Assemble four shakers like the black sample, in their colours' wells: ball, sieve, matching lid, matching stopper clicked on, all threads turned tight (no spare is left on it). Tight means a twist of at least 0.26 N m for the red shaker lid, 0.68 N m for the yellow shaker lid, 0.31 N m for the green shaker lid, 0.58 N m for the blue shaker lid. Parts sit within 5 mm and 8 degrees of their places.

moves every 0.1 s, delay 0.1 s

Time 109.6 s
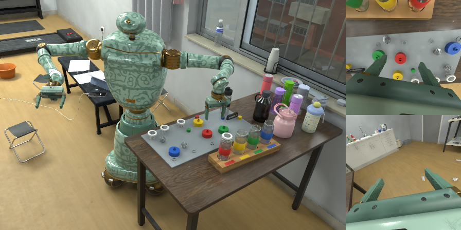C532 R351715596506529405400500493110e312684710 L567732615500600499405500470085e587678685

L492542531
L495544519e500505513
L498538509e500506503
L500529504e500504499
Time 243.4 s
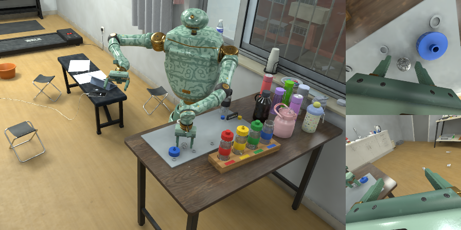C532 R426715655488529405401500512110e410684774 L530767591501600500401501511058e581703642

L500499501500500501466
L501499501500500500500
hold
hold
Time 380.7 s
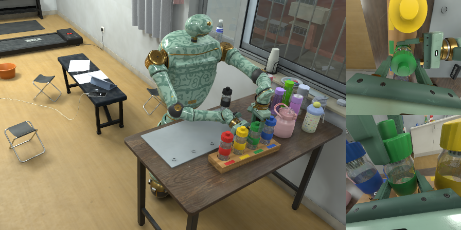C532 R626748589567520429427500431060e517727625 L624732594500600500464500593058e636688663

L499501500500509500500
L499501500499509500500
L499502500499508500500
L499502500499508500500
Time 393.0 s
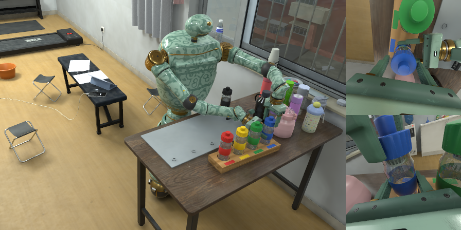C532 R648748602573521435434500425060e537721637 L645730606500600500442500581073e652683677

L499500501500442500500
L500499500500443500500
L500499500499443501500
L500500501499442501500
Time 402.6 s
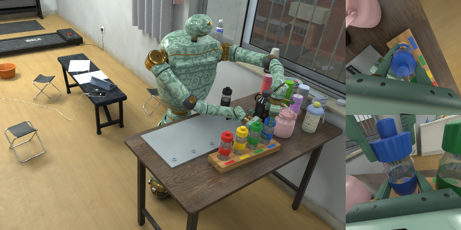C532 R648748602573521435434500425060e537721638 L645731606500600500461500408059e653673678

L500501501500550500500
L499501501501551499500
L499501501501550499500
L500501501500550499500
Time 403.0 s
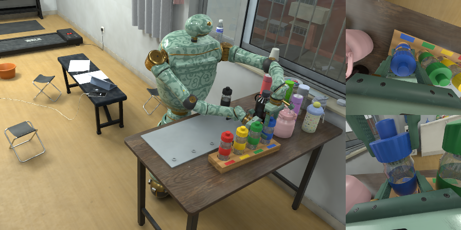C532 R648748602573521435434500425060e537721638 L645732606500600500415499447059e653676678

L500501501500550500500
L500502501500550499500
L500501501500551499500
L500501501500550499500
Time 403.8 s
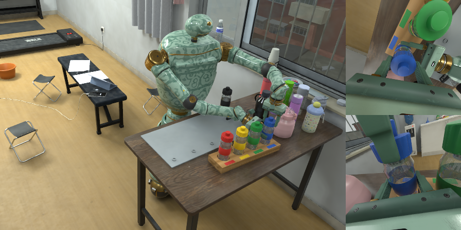C532 R648748602573521435434499425060e537721638 L645732606499600500430500571059e652683677

L501501501500515500500
L501501501500511499500
L500501501500509499500
L500501500500509499500
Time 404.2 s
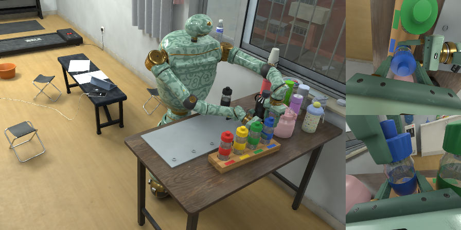C532 R648748602573521435434499425060e537720638 L645732606499600500449500586059e652685677

L501502501500509499500
L501501501500508500500
L501501501499508500500
L500501501500508499500
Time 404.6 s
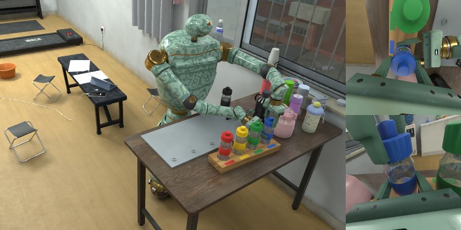C532 R648748602573521435434499425060e537720638 L645732606499600500460500592059e652685677

L500502500500509499500
L500501500500509499500
L501501501499508500500
L501501501499508500500
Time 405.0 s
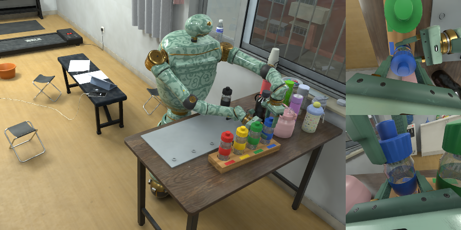C532 R648748602573521435434500425060e537720638 L645732606500600500472499596059e651686677

L500501501499509500500
L500501500500509499500
L500501500500508499500
L501501500500508500500
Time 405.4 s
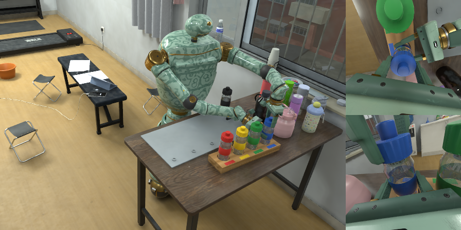C532 R648748602573521435434499425060e537721638 L645732606500600500484500599059e651686677

L501501501499509500500
L500501501499509500500
L500501501499508499500
L500501500500508500500
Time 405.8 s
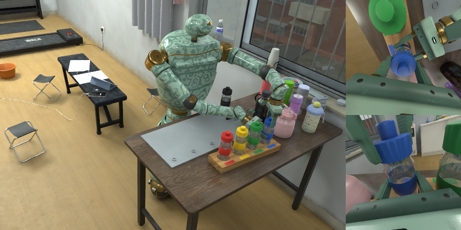C532 R648748602573521435434499425060e537720638 L645732606500600500496500600059e651687677

L501501500500508500500
L501501500499508500500
L500501501499509500500
L500501501499509500500
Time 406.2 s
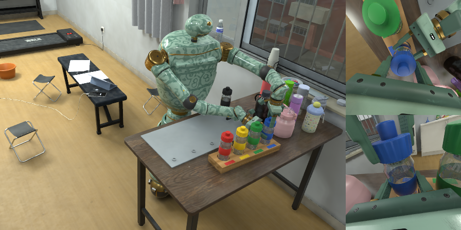C532 R648748602573521435434499425060e537720638 L645732606500600500508500600059e651688677

L500501500499508500500
L500501500500508500500
L500501500500509500500
L500501501499510500500
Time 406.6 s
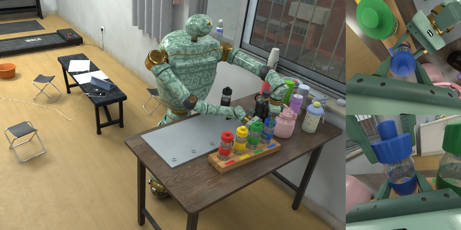C532 R648748602573521435433499425060e537720638 L645732606500600501520499598059e651688676

L500501501499510500500
L500501501499510500500
R500499501500498499500 L500501500500509500500
R500499501 L501501500499508500500
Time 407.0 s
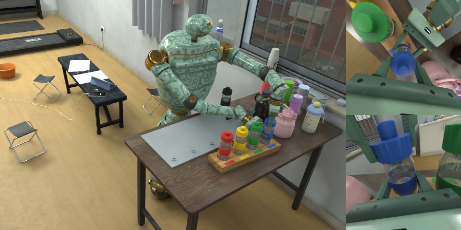C532 R647748602572521434432499426060e537720638 L645732606500600500530500595059e651689677

R500499500500500500500 L500499500500499500500
hold
L499500500
hold
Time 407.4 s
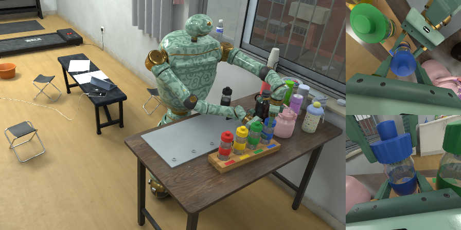C532 R648748602572521434433499426060e537720638 L645732606500600501532500595059e651689676

hold
R499500501500501500522 L500500501500499500522
hold
hold
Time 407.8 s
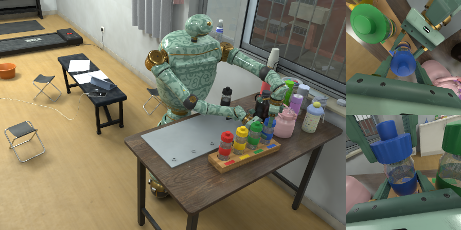C532 R647748602572521434433499426080e537720638 L645732606500600500532500595071e651689676

R500499500 L499499500
hold
hold
hold
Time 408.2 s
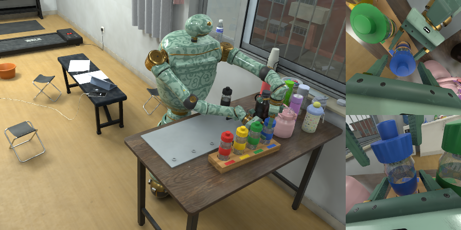C532 R647748602572521434432499426082e537720638 L645732606500600501531500595081e651689676

R492499508 L500488501
R484499516 L499477501
R477499520 L497466504
R477499521 L494461508
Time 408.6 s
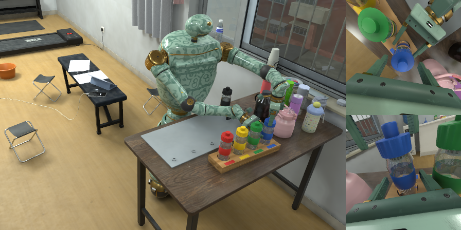C532 R643748606572521434432499426082e534724637 L645726606500600500531500595081e651686676

R479500519 L490464515
R483499517 L485471522
R490499510 L485481522
L488488517
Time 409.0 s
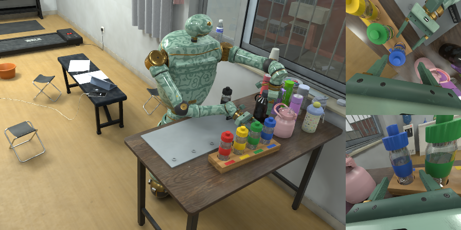C532 R635748613572521434433499426082e525731636 L640712613500600500531500595081e654677680

R499500500 L493494509
L497498504
hold
hold
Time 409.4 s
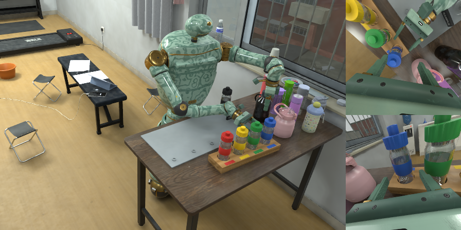C532 R635748613572521434432499426082e524731636 L638710616500600500531500595081e657675682

hold
hold
hold
hold
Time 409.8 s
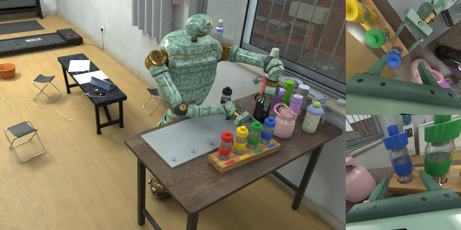C532 R635748613572521434432499426082e524731636 L638710616500600501531499595081e656675682

hold
hold
hold
hold
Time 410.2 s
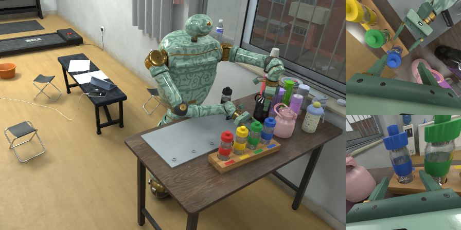C532 R635748613572521434432499426082e524731636 L638710616500600501531499595081e656675682

done
